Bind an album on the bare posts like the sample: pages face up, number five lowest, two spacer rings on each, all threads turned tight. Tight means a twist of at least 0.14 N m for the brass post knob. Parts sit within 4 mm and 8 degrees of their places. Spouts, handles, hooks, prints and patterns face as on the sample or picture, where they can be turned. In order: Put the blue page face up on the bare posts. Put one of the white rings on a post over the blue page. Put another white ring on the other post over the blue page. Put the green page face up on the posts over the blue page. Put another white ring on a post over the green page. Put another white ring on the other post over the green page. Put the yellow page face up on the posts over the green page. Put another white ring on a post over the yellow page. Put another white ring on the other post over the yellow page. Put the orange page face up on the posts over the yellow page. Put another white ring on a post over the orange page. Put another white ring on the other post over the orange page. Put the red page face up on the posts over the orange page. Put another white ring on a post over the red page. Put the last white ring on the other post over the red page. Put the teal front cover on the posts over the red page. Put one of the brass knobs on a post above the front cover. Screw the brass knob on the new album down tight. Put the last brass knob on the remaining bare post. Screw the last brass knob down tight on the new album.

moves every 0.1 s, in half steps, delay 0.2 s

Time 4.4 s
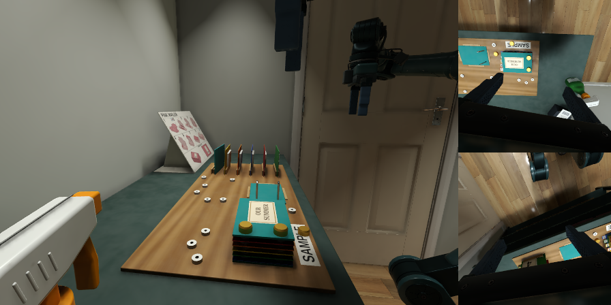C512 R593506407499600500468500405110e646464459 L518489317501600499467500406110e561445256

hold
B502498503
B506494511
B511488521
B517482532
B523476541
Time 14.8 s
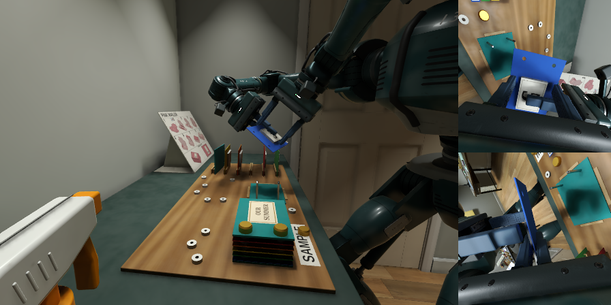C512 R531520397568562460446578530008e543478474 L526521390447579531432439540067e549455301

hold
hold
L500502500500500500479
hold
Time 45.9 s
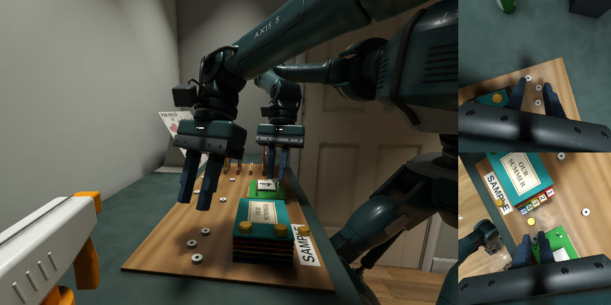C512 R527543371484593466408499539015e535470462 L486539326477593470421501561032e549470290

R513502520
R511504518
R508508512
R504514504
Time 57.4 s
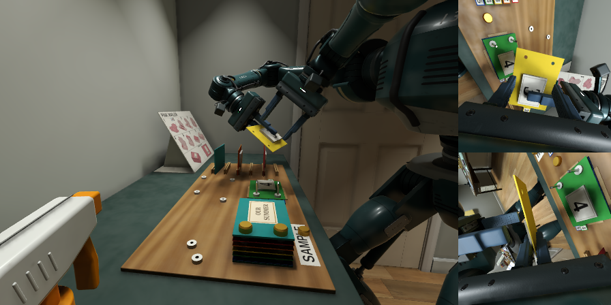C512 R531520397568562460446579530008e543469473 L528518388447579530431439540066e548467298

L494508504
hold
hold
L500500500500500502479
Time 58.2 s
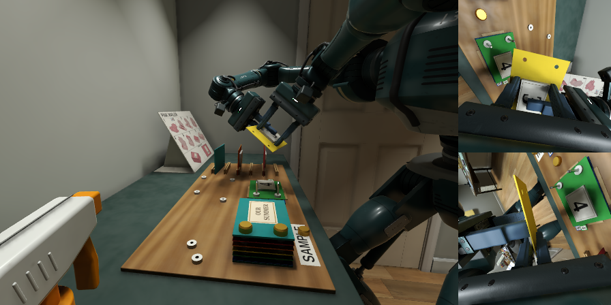C512 R531520397568562461446578530008e542469473 L526521390446579530432438540050e547469299

hold
L500500500500500500495
hold
hold
hold
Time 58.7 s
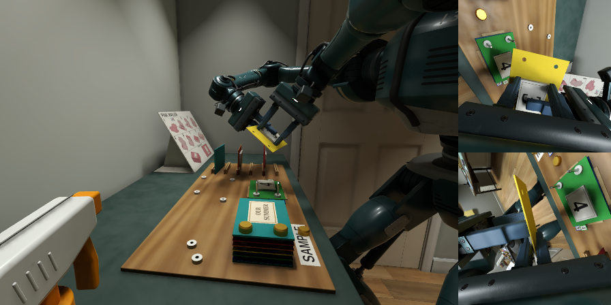C512 R531520397568562461446578530008e542469473 L526521390447579530432439540050e547469299

hold
R500500500500500500526
hold
hold
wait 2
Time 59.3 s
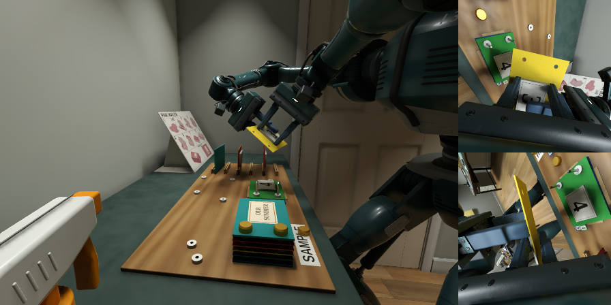C512 R531520397568562461445578530029e542469473 L526521390447579530432439540050e547469299

hold
R494494504
R482484509
R465468519
R447454527
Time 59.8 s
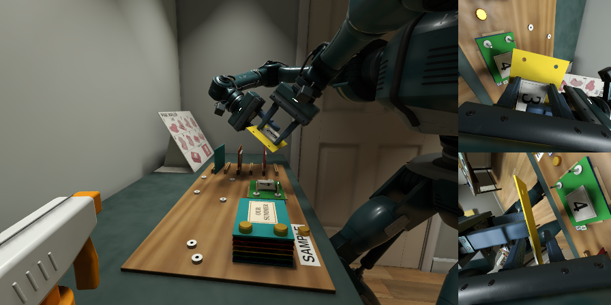C512 R530519397568562461446578530034e542469473 L526521390447579530432438540050e547469299

R433450520500500508500e489474480 L500502500498498498500
R428460502501502520500 L500508500498496494500
R430482488503502530497 L502518500496492486500
R434510482503502534500 L502530502493488478500
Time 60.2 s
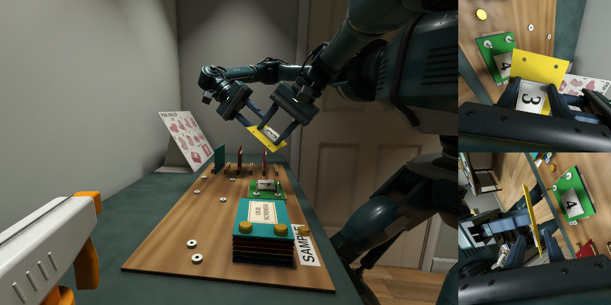C512 R518510402565565460443576530034e540464469 L526522390447580529431440539050e547469299

R439536480503502536500 L502538504491486474500
R445558480503502538500 L502542504489484470500
R446570482503504538500 L502542502489482468500
R448574483503504538500 L504540504489482468500
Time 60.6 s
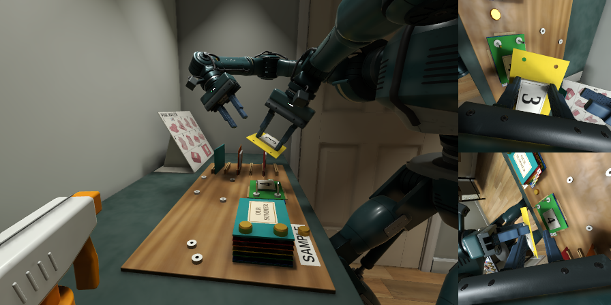C512 R504513398546580461426559533031e538464465 L526528390459589520419454536050e546472305

R446572482503502536500e496506492 L504540502489482470500
R448570483503502536500 L502540502491480470500
R446568482503502538500 L504538504491482470500
R448570483501502538500 L504536504491484472500
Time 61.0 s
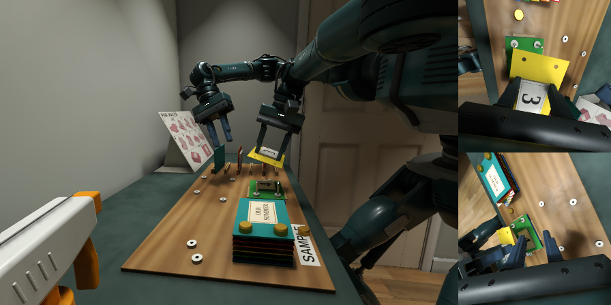C512 R493529394523590463414536535031e536466463 L527537391479597508406477526050e546478312

R448568485501504536500 L504530504491486476500
R450562485503504534500 L502522502494490484500
R460550487503502528500 L502510502496494492500
R472534491501502520500 L500504500
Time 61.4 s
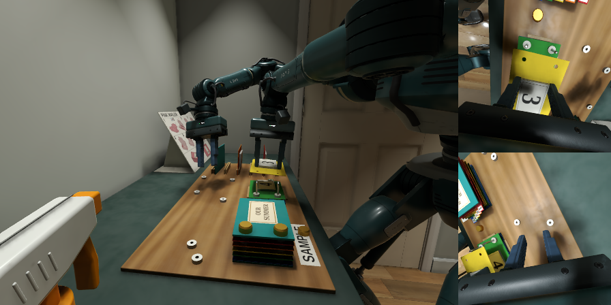C512 R482543391497593464408512538031e534471460 L528544392498600500401498516050e546482319

R484520496500502512500
hold
hold
hold
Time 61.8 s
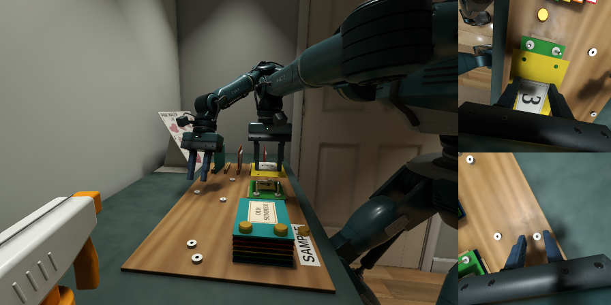C512 R476550389485593465408499539031e534472458 L528545392500600499401500514050e546483320

L498500494
L496502486502500500500
L493504478
L493506474502500498500
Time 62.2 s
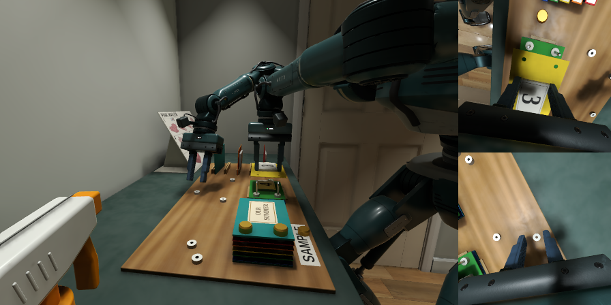C512 R477550389485592465408499539031e534472458 L527545390500600500401500514050e546483318

L495510482
L498516494e500502494
L500530500e502508500
R500502500 L500540500e502516504
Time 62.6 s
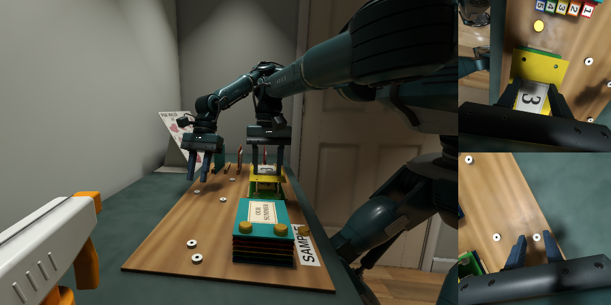C512 R477550389485592465408499539031e534472458 L526547387500600501401500514050e546484314

R500508500 L500538500
R500518502 L500530500500500500511
R498528502 L500516500
R500536500 L500506500
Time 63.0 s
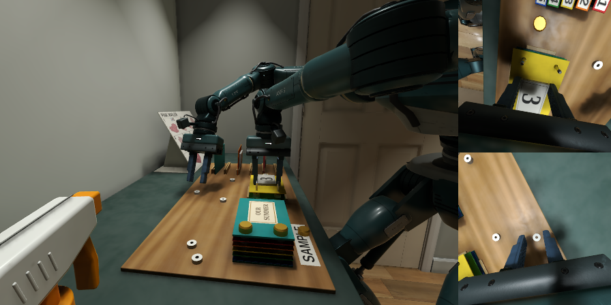C512 R476552389485592465408499539031e534473458 L526555387501600500401500514053e547487315

R500530500
R500518500500500500481 L500494500
R500508500 L498472498498500502500
L496450494496500502471
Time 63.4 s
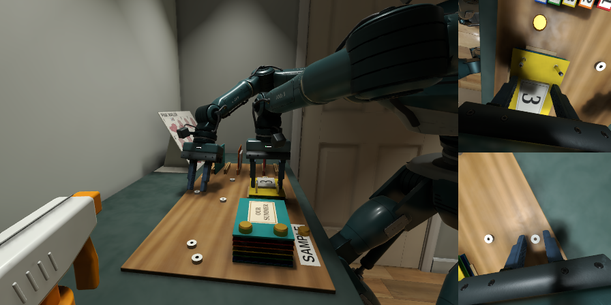C512 R476558389485593465408500539027e533477457 L526555387500600501401500514061e547488315

L483446476494500502500
L469456453492500500500
L454472433488500500500
R502498500500500500497 L444488418486500502500
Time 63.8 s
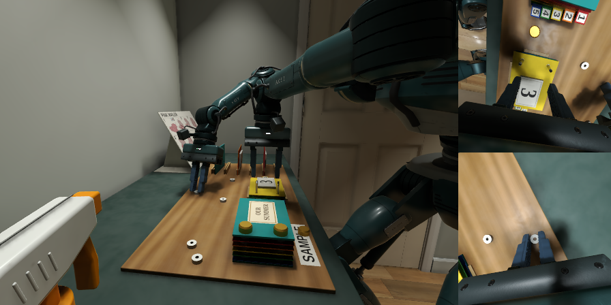C512 R476558389485593465408500539015e533477457 L523545382499600497401500514041e546482312

R510484498500500500497 L440496412484500502500
R524468497500500500497e506468512 L440498410484500502500e503482468
R544452493500500500497e511456522 L440496410486500504500e501482470
R562446490500500500497 L440496412486500504500e503486474
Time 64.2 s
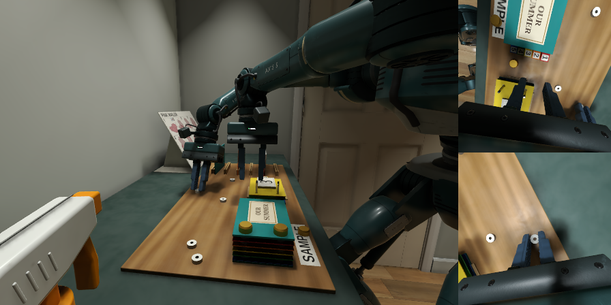C512 R479555389485592465408499539015e534474459 L510543364499599486401501514032e546479306

R576452486500500500497 L440498412484500502500
R584464484500500500497 L440502412484500502500
R591470483500500498497 L440510414486500504500
R593476483e514468514 L444522416486500504500
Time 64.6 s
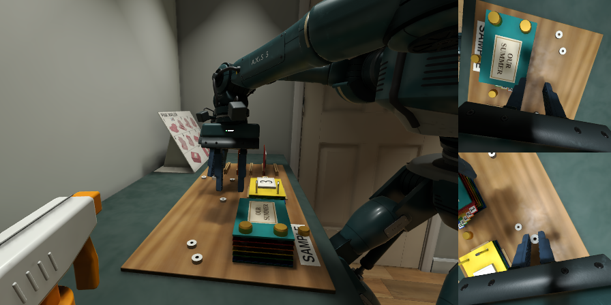C512 R494545386484592465408499539015e538465465 L498543345497597475401501514032e547477301

R593482483 L446532420486500504500
R593488483500500500500 L450536429486500502500
R592498485 L463534447488500502500
R590506485 L477522467
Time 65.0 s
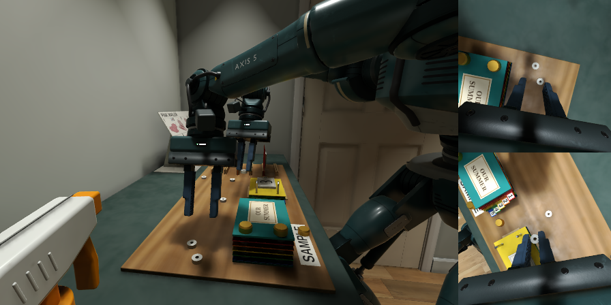C512 R514541382484592465408499539015e540460468 L486549328496594466401501514032e547480302

R574512488 L488510486496500502500
R552512489e492502488 L496502496
R526508495 L500500502
R510502498
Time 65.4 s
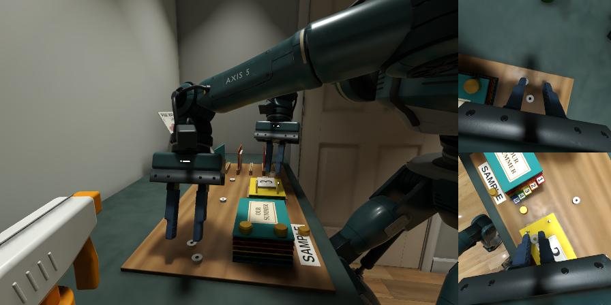C512 R529543379484592465408499539015e540460467 L483552323495592462401500514032e547482304

hold
R500500500
hold
hold
R498502494 L502500514
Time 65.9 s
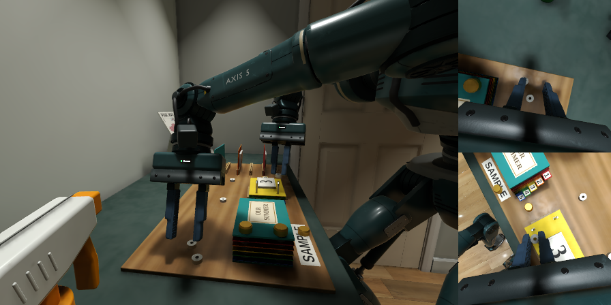C512 R530543379484592465408499539015e539460466 L483552324495592462401500514032e547482304

R496502488 L503500528
R495504482 L505500536
R495506480 L505500532
R496510486 L503502522
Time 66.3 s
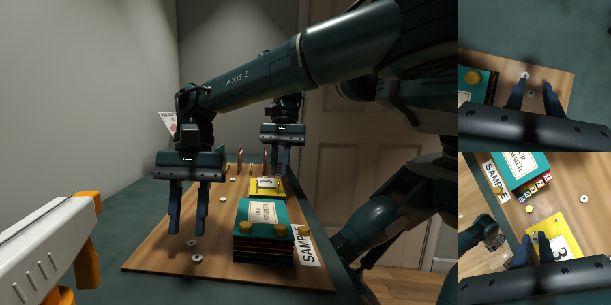C512 R530543377484592465408499539015e538461464 L484551328495592462401500514032e546483307

R500514496
R500526500
R500538500
R500538500
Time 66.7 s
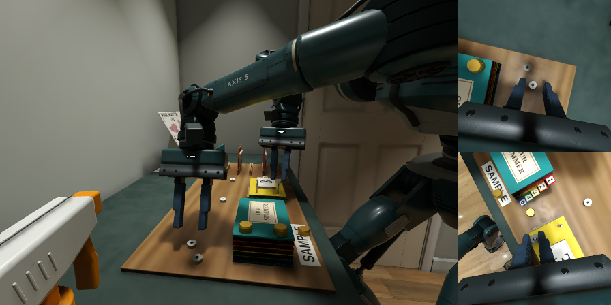C512 R529547375484592465408499539015e536463461 L484552331495592462401500514032e546483309

R500528500500500500513e494514494
R500514500e496502494
hold
R500500500
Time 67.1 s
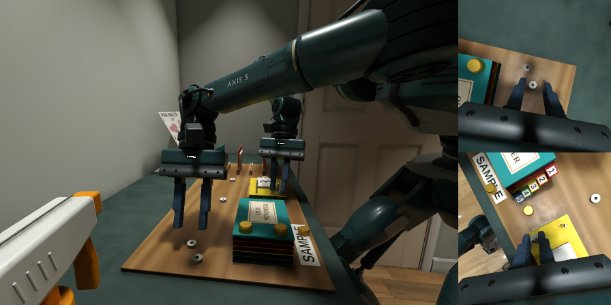C512 R529553375484592465408499539024e535466460 L484552331495592462401500514032e546483309

R500496502
R500472504504498498500
R498444510508494498506
R493434530510492498500
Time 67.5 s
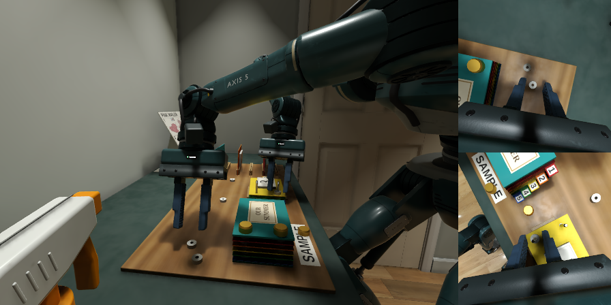C512 R529551375485593466408499539028e535465460 L484552331495592462401500514032e546483309

R486438556512492496500
R480450579512492496500
R477458593512490496500e558504578
R475464601512490496500
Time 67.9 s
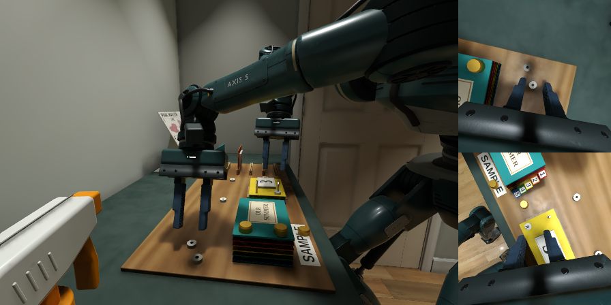C512 R527538386488596473406498533034e543456469 L484552331495592462401500514032e546483309

R473464603514492496500
R471464601514492496500
R473464601514492496500
R473466601514490496500
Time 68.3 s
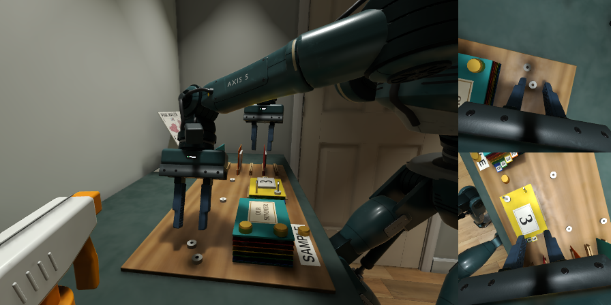C512 R522530408493598481404498527034e556459485 L484552331495592462401500514032e546483309

R471472601514490496500
R471486601514492496500
R471504601514492496500
R473522597514492498500
